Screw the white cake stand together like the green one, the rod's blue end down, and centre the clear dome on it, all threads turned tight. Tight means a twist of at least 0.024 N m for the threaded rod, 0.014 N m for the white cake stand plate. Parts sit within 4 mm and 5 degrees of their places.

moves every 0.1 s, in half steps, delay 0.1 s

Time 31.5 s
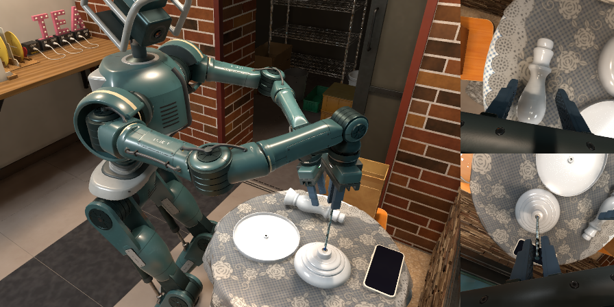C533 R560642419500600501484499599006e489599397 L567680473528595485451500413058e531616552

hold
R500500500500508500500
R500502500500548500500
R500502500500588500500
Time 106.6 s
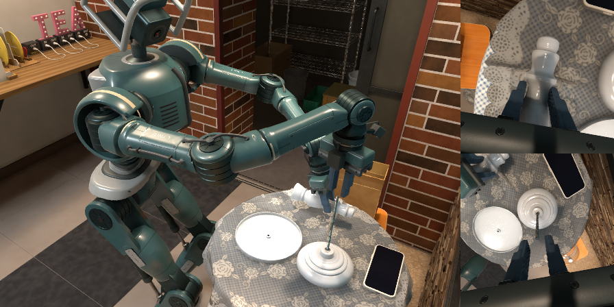C533 R561632419500600502564501423024e491595400 L575685468528595484451500413033e530619544

L488492486495518493500
L483490480492524489500
L479486479488528488500
L477486481488528488500
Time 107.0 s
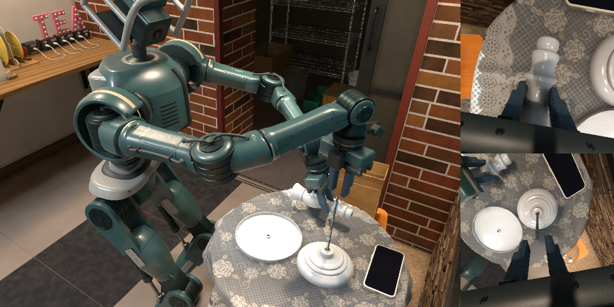C533 R561632419500600502564501423024e491595400 L572683465532592475438500421033e531619548

L477484483486526486500
L478484485483526484500
L476484489482524487500
L477484493482522487500
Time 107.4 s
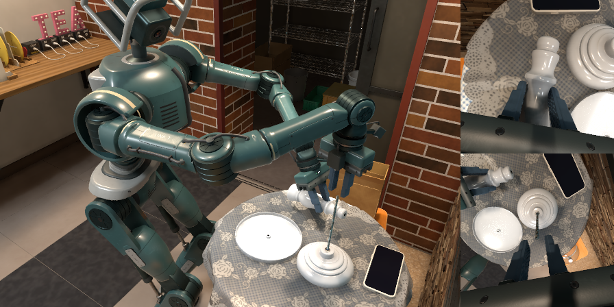C533 R561632419500600502564501423024e491595400 L567680461535584459424500435033e530620556

L477482495482524487500
L477482495480524487500
L476482500478522487500
L474482504476520487500e489506546
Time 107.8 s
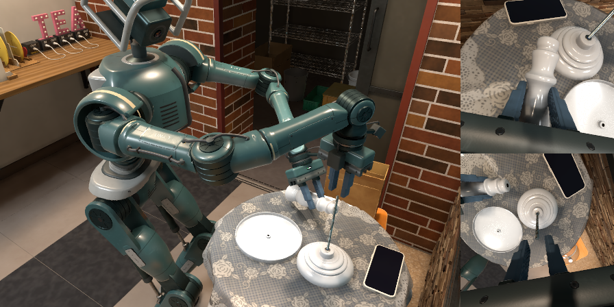C533 R561632419500600502564501423024e491595400 L562676460534573441414500449033e528622565

L477482506476520489500e488504544
L477482508476522489500
L477480509474522490500
L478478513474520492500
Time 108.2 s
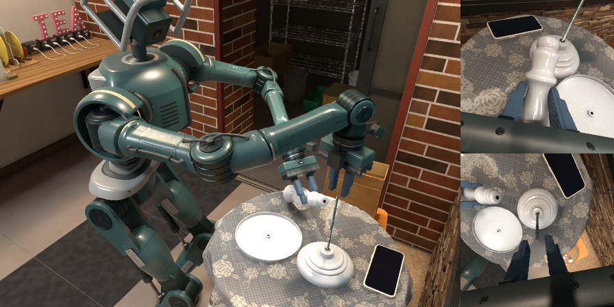C533 R561632419500600502564501423024e491595400 L557672462530558424407500464033e525623575

L478480515473520492500
L480480517473522492500
L483480521473520494500
L485480522473518496500
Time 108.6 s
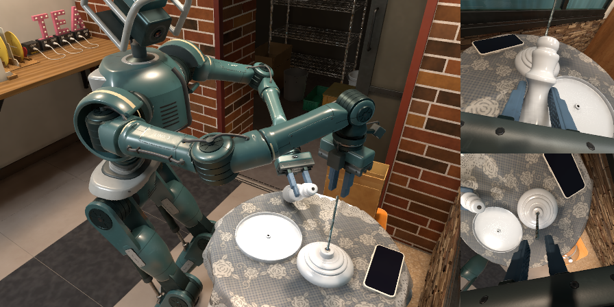C533 R561632419500600502564501423024e491595400 L552668465519540410402501479033e524618582

L487484522471518496500
L489484524471518498500
L489484524475518498500
L491480520480516499500
